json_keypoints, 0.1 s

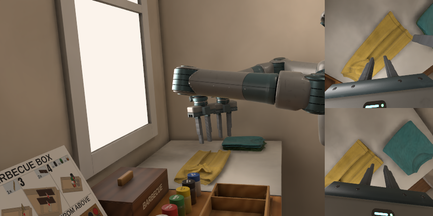R 647 -104 886, 4 -5 -100, -51 -86 3, 36. L 642 64 895, -7 -2 -100, -27 -96 3, 36. Base. Camera -270 1264 1258, 69 -71 -13, -72 -69 -8
{"right": {"points": [642.7, -97.8, 1005.4, 661.2, -80.3, 884.9, 632.7, -128.5, 886.5]}, "left": {"points": [650.4, 66.3, 1015.0, 634.6, 37.4, 896.2, 650.0, 91.2, 894.3]}, "base": [0.0, 0.0, 0.000]}

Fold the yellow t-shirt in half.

{"right": {"points": [634.9, -103.8, 1004.3, 656.9, -81.9, 885.0, 630.9, -131.5, 884.3]}, "left": {"points": [668.4, 82.0, 1014.0, 653.5, 51.7, 895.4, 667.4, 105.9, 893.1]}, "base": [0.0, -0.1, 0.000]}
